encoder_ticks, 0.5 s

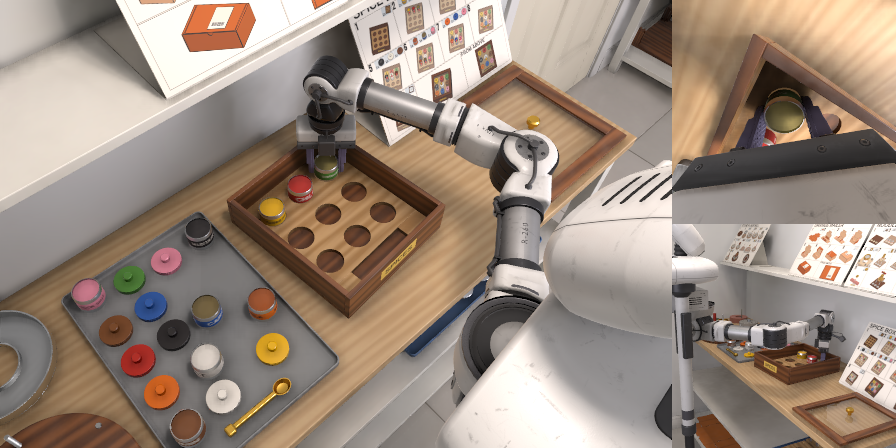R joints 67 92 -87 87 -87 93 -115, 763 -224 38, 0 1 -100, -70 -71 -1, 49. Torso joints 562. Base. Camera 205 351 967, 39 -42 -82, -73 -68 1
2810,3097,1062,3038,1053,3108,739,49,562,0,0,2048

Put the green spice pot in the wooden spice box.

2810,3094,1059,3038,1051,3105,739,64,562,0,0,2048
